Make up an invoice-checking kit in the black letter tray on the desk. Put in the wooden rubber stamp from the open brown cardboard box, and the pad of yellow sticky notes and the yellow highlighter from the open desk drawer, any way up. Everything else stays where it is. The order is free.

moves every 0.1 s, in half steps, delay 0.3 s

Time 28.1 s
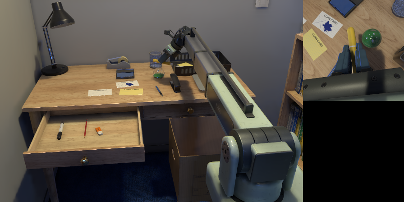C527 R516647654445576535555500584015e549605608

R582508583502518500500
R582510583502518500500
R582510583500520498500
R582512583500520500500
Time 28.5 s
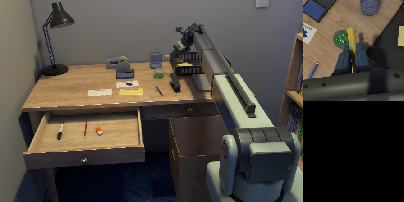C527 R533648671451576542566501575015e562605622

R582512583500520500500
R582514585500518500500
R578514583500518498500
R582516583500518498500
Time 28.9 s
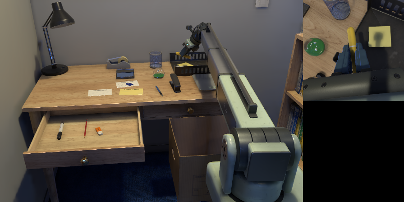C527 R549650689457576549575500566015e573607636

R573516575500518500500
R569518568500516500500
R551524551500512500500
R532526532500508500500
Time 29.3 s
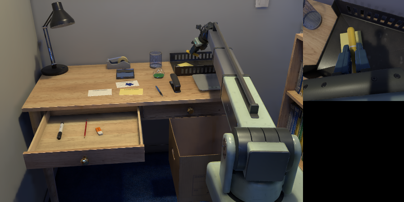C527 R566653706464576554583500556015e585610650

R517520515
hold
hold
hold
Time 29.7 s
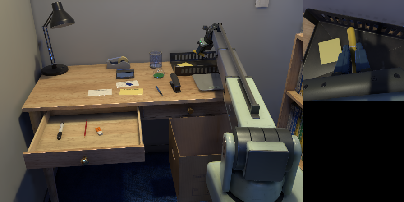C527 R577658717469576556588500548015e592614660

hold
R498528500
R498556502
R500574502
R500566500
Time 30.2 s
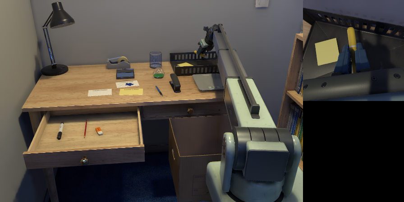C527 R578658718469576557588500547015e593615660

R500552498
R500532500500500500521
R502518500
R500506500
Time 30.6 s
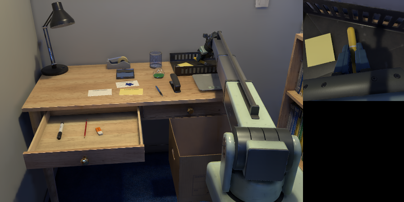C527 R578671718469576557588500547015e593626661

hold
hold
hold
hold
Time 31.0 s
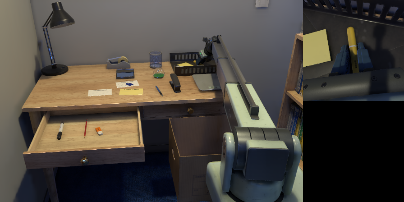C527 R578676718469576557588500547026e593631661

hold
R500476498
R501450490
R500432462500496498500
R500436434500490498526
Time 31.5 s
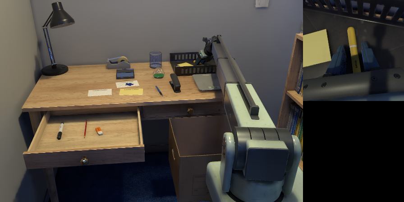C527 R578675718469576557588500547036e593630661

R498440406498486498500
R497458394498484498500
R495466388498484498500
R497472388498484498500
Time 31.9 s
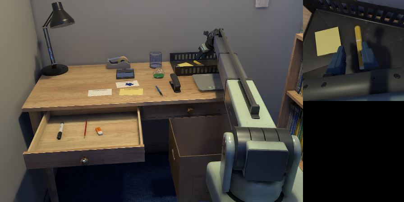C527 R578662709468577555586499551036e593620654

R497476384498484498500
R497482386498484498500
R497484384498484498500
R499488384498482498500
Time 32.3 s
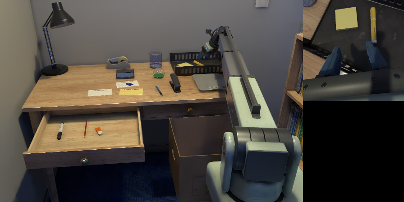C527 R577655685463578550580499561059e595612634

R498492382498482498500
R499496384498482498500
R496498382498484498500
R496500382498484498500
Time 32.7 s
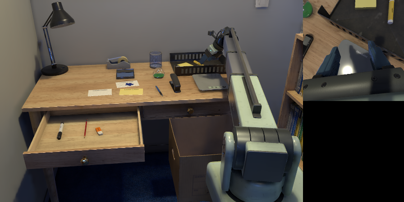C527 R577652661458579545572498570062e597608613

R496504382498482496500
R499508384498482496500
R499512386498482496500
R499516384498482498500
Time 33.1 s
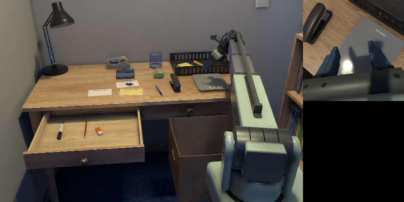C527 R576652637455580539563498578062e598607592

R497524384498482498500
R497530386498482496500
R497538392498482496500
R497546392496482496500
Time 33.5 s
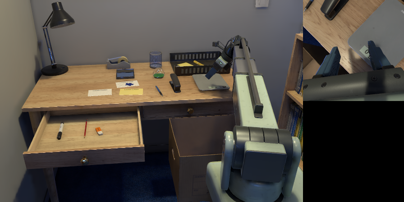C527 R576655613452582532552498585062e599609572

R497554398498484498500
R497560398498482498500
R496566404498482496500
R496574406498482496500
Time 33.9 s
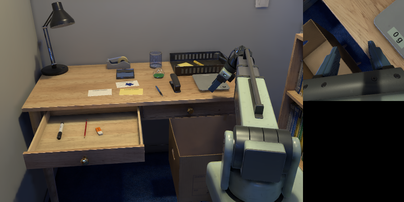C527 R575663590451583525541498591062e599615554

R496578412498482496500
R497580420498484496500
R497588422498484496500
R497590430498484498500
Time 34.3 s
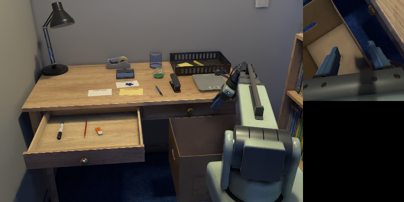C527 R575677570449584518530498595062e598626537

R496594436498482498500
R494596440498484496500
R494600444498484496500
R495602448498484496500
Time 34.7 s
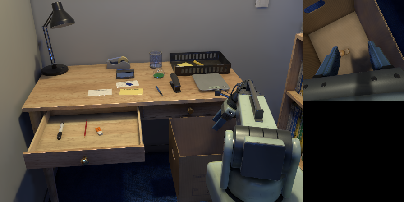C527 R574696555449585511518498598062e598640525

R495596458498486496500
R494586466498490496500
R495570478498492498500
R495552488
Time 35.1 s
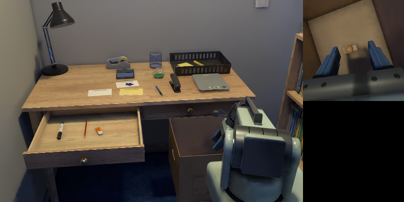C527 R573717543450587504507499600062e596657519

R498528496
R498510498
hold
hold
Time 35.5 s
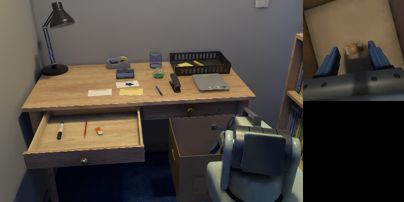C527 R572730539451587501502500600062e595669517

R496526498
R490550497
R488562497
R490552499
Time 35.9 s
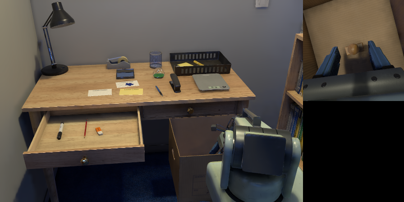C527 R571732539451587501502500600062e594672517

R492540499
R494528500
R498516500
hold
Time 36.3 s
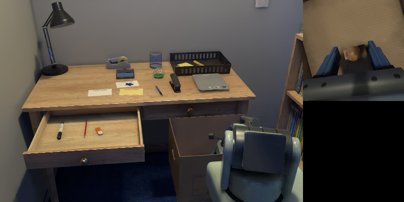C527 R569743539451587501502500600062e593680517

hold
R500498500500500500460
R500498500500500500460
R500500500500500500460
hold
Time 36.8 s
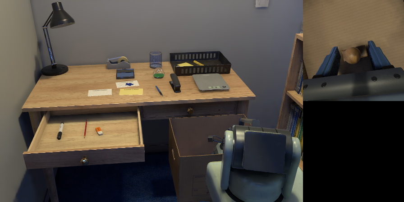C527 R569745539451587501502500600062e592683517

R500500500500500500460
R500500500500500500460
R500500500500500500463
hold
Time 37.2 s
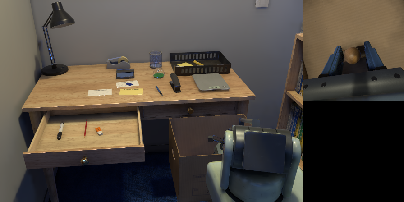C527 R569745539451587501502500600042e592683517

hold
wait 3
R500478500
R500452504
R505422510500502500500
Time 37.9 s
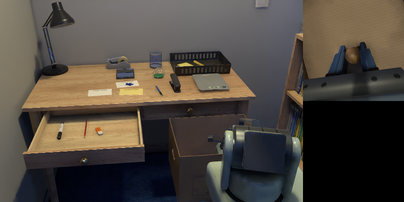C527 R569745539451587501502500600030e592683517

R509406517500506500500
R512394523500508500500
R514392527500510500500
R516392531500510500500
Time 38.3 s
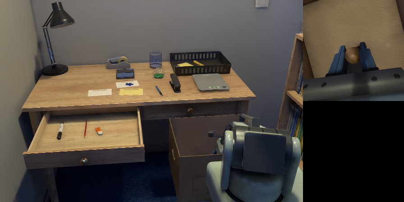C527 R569736540451587501502500600030e593675517

R518392533500512502500
R516394537500512502500
R517394541500512500500
R517396547500512500500
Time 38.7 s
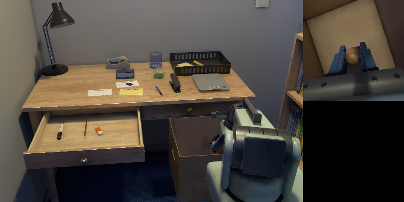C527 R572714545452587504509500600030e594656519

R517400551500512500500
R518402559500512502500
R518408565500512502500
R519412571500512502500
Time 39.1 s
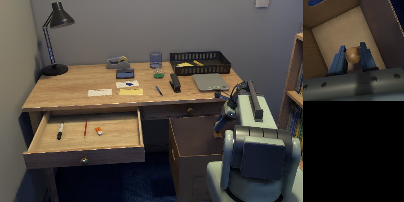C527 R575692553452587508517500599030e597638524

R517416577500512500500
R516420585500514500500
R516426591500514500500
R516434593500512500500
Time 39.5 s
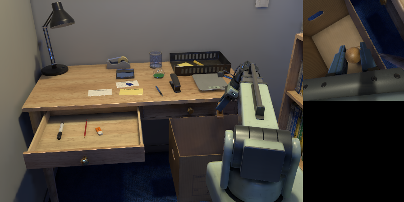C527 R579672566453587512526501597030e600622535

R516438597502512500500
R516446599502512500500
R517452605502514502500
R517462609500514502500
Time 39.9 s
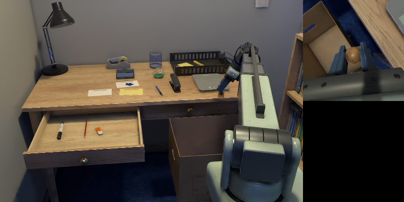C527 R583657584454587516534501594030e603608551

R515468611500514500500
R515476611500512500500
R515482613502512500500
R515488611502512500500
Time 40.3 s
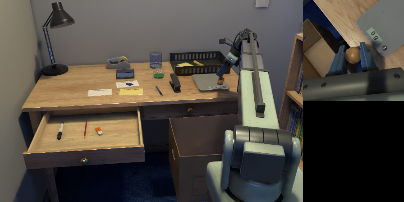C527 R586647605455587521543501590030e606600569

R513492613502514500500
R513496615500514500500
R513500613500512500500
R515502613500512500500
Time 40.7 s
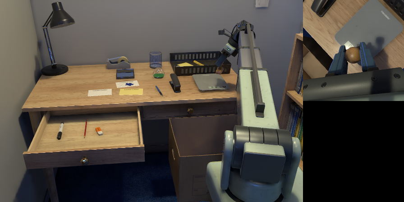C527 R589643629458587525551500586030e608596590

R515504613502512500500
R515506613502512500500
R513506615500512498500
R513506613500512498500
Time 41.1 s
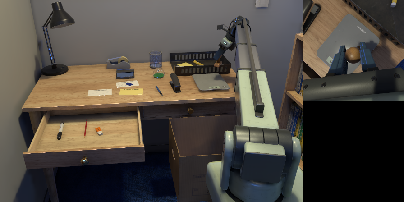C527 R592643653460587528558501581030e610595612

R513508615500512500500
R515512611502512500500
R513512611500512500500
R513514607500512500500
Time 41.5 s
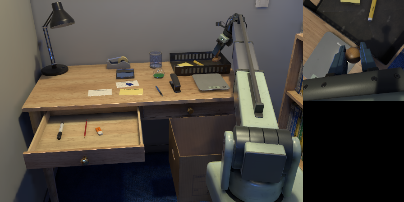C527 R594644677463587532565500576030e611596634

R512516593500510500500
R509522572502508500500
R505524546
R501518522500502500500
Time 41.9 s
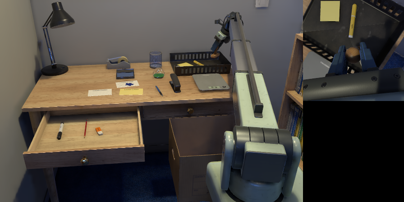C527 R597646699466587534571500570030e612598655

R501508508500502500500
hold
hold
R502528498
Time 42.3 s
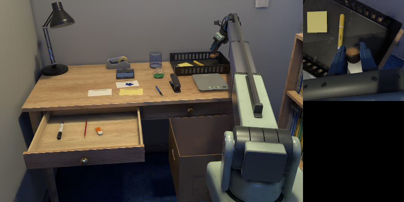C527 R598651711467587536574500568030e613602665

R502558498
R500572500
R500564500
R500550500
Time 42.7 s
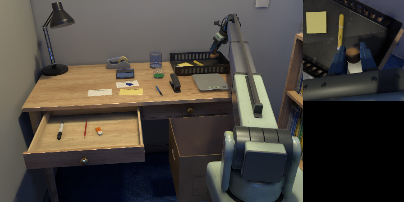C527 R598653711467587536574500567030e613604665

R500534500500500500523
R500514500
hold
hold
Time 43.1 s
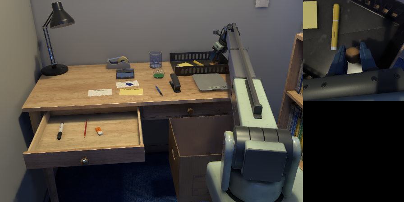C527 R598666710467587536574500567030e613616665

hold
hold
hold
hold
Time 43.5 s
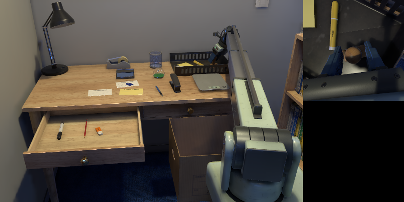C527 R598668710467587536574500567053e613618665

R504476496
R507448492
R515422483
R521408477500500500540
R528408470500500500540
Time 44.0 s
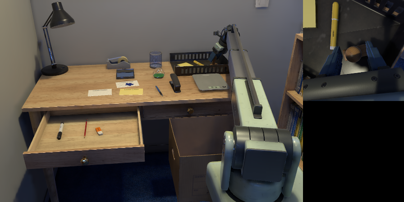C527 R599665710467587536574500567053e613617665

R528422468500500500540
R528440468500500500538
R524456472
R515478485
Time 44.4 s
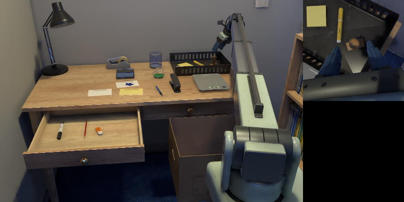C527 R604647705467587536574500567061e617601660

hold
hold
hold
hold
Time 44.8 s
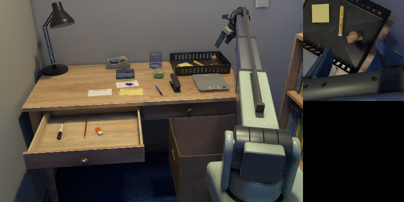C527 R608639700467587537574500567093e621592655

hold
hold
hold
hold
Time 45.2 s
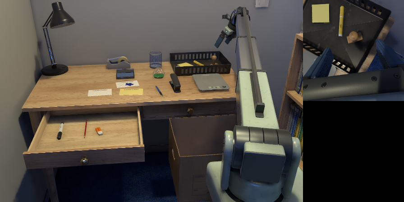C527 R608639700467587536574500567094e621592655

hold
hold
hold
hold
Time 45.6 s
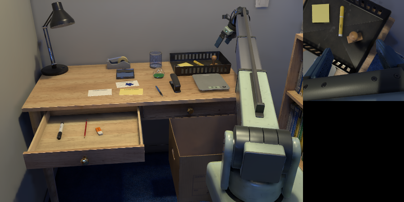C527 R608639700467587536574500567094e621592655

done
